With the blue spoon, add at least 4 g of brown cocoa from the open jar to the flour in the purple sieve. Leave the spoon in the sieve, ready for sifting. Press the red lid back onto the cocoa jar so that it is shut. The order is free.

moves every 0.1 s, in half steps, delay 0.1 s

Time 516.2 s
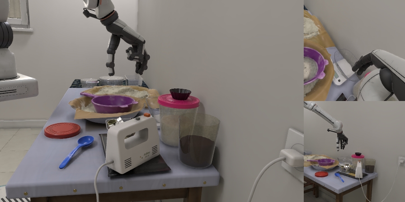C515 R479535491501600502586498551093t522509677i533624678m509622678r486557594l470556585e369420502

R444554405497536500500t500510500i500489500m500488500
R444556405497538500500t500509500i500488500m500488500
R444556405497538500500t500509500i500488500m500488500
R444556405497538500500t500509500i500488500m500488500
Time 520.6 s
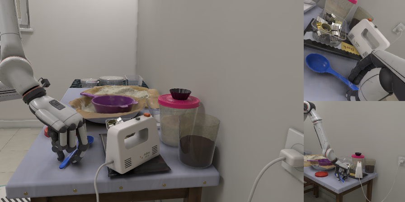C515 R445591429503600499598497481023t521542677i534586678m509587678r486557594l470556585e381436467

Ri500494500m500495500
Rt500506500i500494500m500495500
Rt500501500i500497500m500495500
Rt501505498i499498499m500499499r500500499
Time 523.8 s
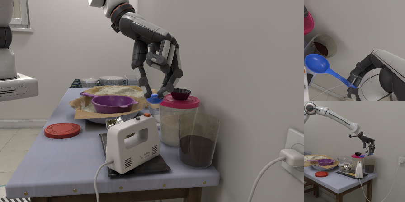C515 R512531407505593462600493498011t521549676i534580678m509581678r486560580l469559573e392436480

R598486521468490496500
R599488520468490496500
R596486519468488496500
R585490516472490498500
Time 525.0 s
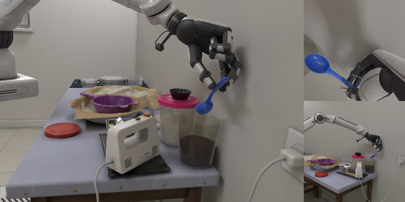C515 R549525411514570430599494514011t521549676i534580678m509581678r486560580l469559573e414454484

R498500501
R497502508497500500500
R495504515492502499500
R494508521487502501500
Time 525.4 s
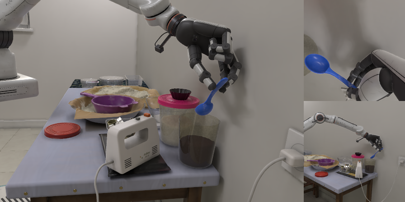C515 R549526412514568428599494513011t521549676i534580678m509581678r486560580l469559573e413453485

R494512524484502500500
R494516527484502500500
R494520527483502499500
R494522527480500499500
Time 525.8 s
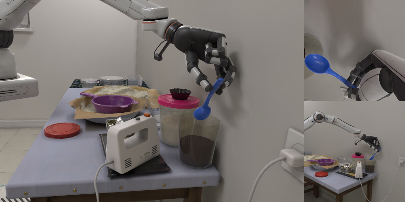C515 R548528416513561422599495513011t521549676i534580678m509581678r486560580l469559573e414452488

R495526525480496499500
R497528521482494497500
R497532518483494496500
R498534515483494496500
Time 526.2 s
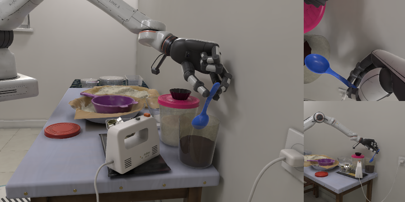C515 R548534421516549415599495516011t521549676i534580678m509581678r486560580l469559573e415452492

R499532517487492498500
R497532518490492498500
R498528515493492498500
R496532517496492498500
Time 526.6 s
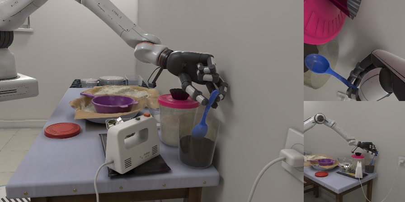C515 R548542425523541412597495523011t521549676i534580678m509581678r486560580l469559573e418455493

R496530514499492498500
R495530515502492499500
R496524514502494499500
R496522514503496500500
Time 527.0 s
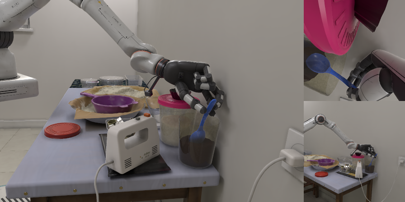C515 R548548428527541413596494527010t521549676i534580678m509581678r486560580l469559573e418456493

R496522514506496500500
R496520514507496502500
R495514510508500501500
R495506507510502502500
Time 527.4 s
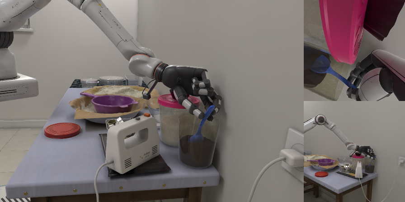C515 R548552431529544415595493529010t521549676i534580678m509581678r486560580l469559573e419457493

R496498501511506504500
R496488493514512504500
R495484488517514504500
R494480484518514505500
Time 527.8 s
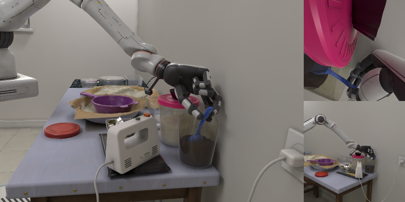C515 R547552430523552418597493523011t520549676i534580678m509581678r486560580l469559573e418457493

R494480481518514505500
R494482481518514503500
R491486481520514501500
R490486479520514501500
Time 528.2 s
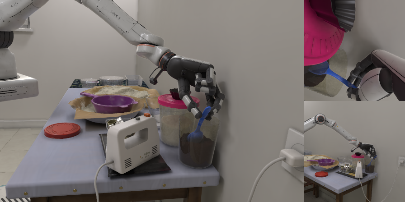C515 R546550426513564424599494512011t521549676i534580678m509581678r486560579l469559573e418456492

R487484476521516500500
R485486476524516500500
R483488478526516499500
R482490476527516498500
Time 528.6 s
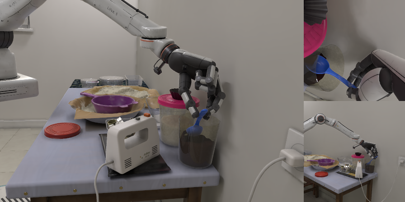C515 R542548421504577436600494498011t521549676i534580678m509581678r486560579l469559573e416455488

R483494475529516496500
R483494475531514497500i498491497m500494498r500501500
R482498476533514495500
R482496476532516494500
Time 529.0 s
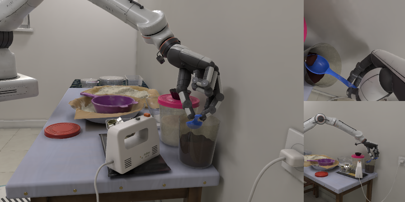C515 R539548417500588452599493487011t521549676i534580678m509581678r486560580l469559573e415456484

R482498479533516492500
R483498480533514492500
R484498485530512492500
R487496488526512493500
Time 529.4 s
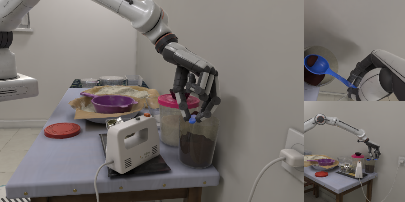C515 R536548413501597477596493473010t521549676i534580678m509581678r486561580l469559573e413457477

R489496488520508493500
R493496492514506495500
R495498497
R498498501502502499500
